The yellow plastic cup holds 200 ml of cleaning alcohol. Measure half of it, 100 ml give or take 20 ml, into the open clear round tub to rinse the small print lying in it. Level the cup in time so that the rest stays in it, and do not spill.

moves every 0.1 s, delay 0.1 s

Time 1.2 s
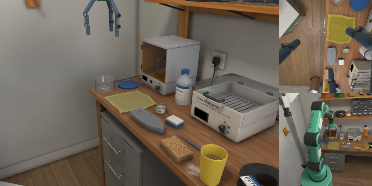C524 R464547507500600500522500598128e365407460

hold
R502500497500501500500
R506501492500503500500
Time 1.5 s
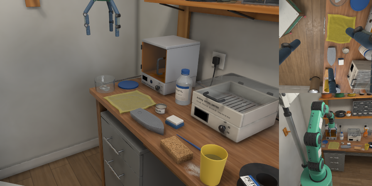C524 R464547507500600500522500598128e365407460

R513504483500506500500
R519506473500509500500
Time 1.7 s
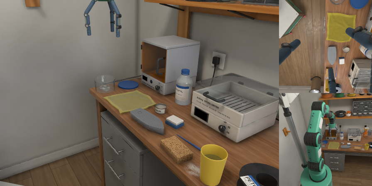C524 R466547505500600500525500597128e366407460

R527508463500512500500
R533510455500515500500
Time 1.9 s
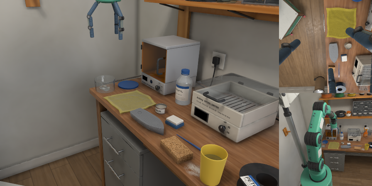C524 R470549498500600500532500595128e368408458

R538511450500517500500
R538512447499518500500
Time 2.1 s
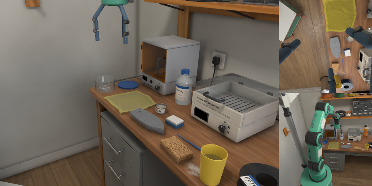C524 R478551488499600501543500590128e373410456

R539511447499518499500
R539512447499518499500
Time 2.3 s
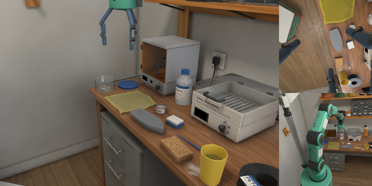C524 R486554477499600501555500584128e379413452

R539512447499518499500
R540512447499518499500
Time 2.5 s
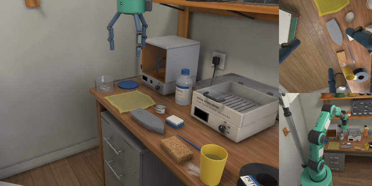C524 R494556466499600501565500576128e385416448

R539512447499517499500
R539512447499517499500
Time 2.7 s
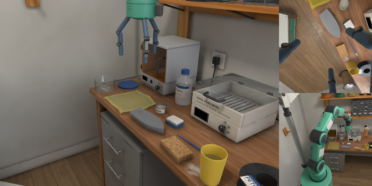C524 R502559455499600501575500566128e391420444

R539512447499518499500
R540511448499518499500
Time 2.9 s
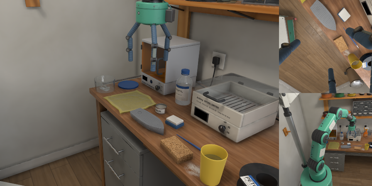C524 R510561444499600501583500556128e398425439

R540512447499518499500
R540512447498517499500
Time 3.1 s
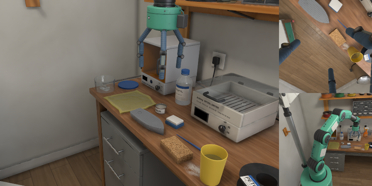C524 R519564432499600501589501545128e404430434

R539512447498517499500
R540513448499518498500
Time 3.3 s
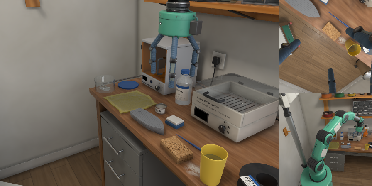C524 R527566421499600500594501533128e411437429

R538516448499518498500
R538520449499518499500
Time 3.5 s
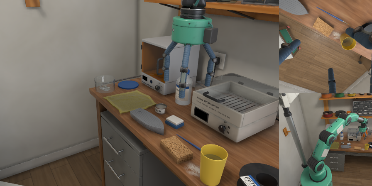C524 R535569410499600501598501520128e417444424

R536529454499518499500
R532537458499517499500
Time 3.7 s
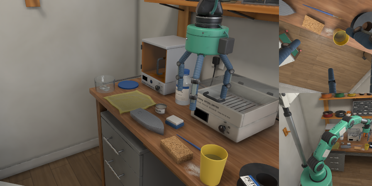C524 R543574400499600501600501507128e423454418

R525540467499516499500
R519539477499513498500
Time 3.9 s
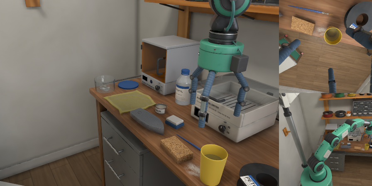C524 R549582391499600500600501494128e430465413

R511533487499510498500
R506522493499507499500
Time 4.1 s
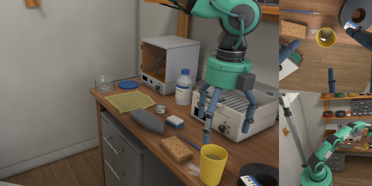C524 R552590387499600500599501485128e433475410

R504512498
R501505500
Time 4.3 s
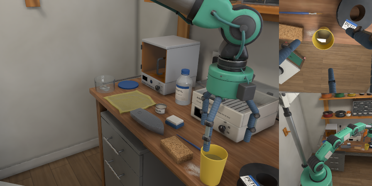C524 R553595385499600500598501481128e435479409

R500499500500500499500
hold
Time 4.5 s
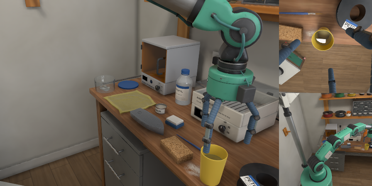C524 R554595385499600500598501481128e435480409

hold
R499502502
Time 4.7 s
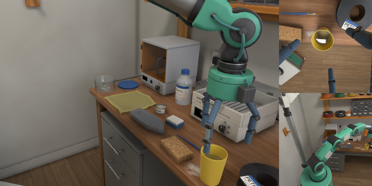C524 R554595385500600500598500481128e435480409

R499507505500500500489
R499518506
